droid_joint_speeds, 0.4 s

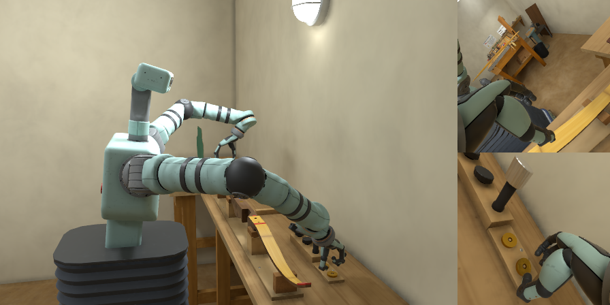R joints 90 69 -108 91 -110 26 -152, 582 -286 32, -1 0 -100, 94 35 0, 22, tips 14 15 90, 14 64 91, 5 36 63. L joints 116 83 -120 78 -119 149 -54, 410 475 218, 1 0 -100, 100 -1 1, 58, tips 13 -4 105, 17 -74 105, 3 -75 106. Torso joints 249. Base. Camera 82 -1309 583, 19 97 -18, 98 -19 -1

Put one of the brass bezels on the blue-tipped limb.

[-0.13, -0.10, 0.02, -0.12, -0.09, -0.09, 0.10, 0.72, 0.000, 0.000, 0.000, 0.000, 0.000, 0.000, 0.000, 0.000, 0.000, 0.00, 0.00, 0.00, 0.00, 0.00, 0.00, 0.00, 0.28, 0.000, 0.000, 0.000, 0.000, 0.000, 0.000, 0.000, 0.000, 0.000, 0.000, 0.000, 0.000, 0.000]
